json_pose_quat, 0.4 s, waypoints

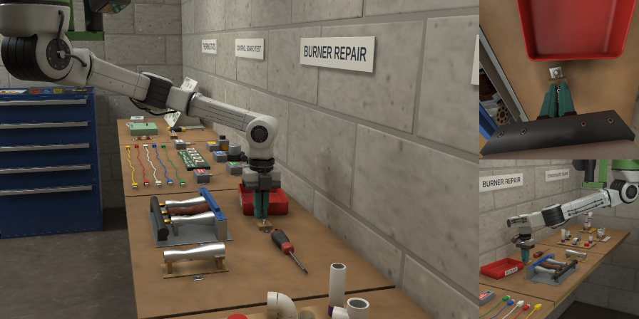R 850 70 31, 0 0 -100, 100 -3 0, 8. Base. Camera 476 -1125 481, 25 94 -23, 97 -25 1
{"arm": {"position": [0.850, 0.070, 0.031], "rotation": [0.001, 0.717, 0.697, -0.001], "gripper": 0.008}, "base": [0.000, 0.000, 0.000]}

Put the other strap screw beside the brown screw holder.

{"arm": {"rotation": [0.001, 0.716, 0.698, 0.000], "gripper": 0.023}}
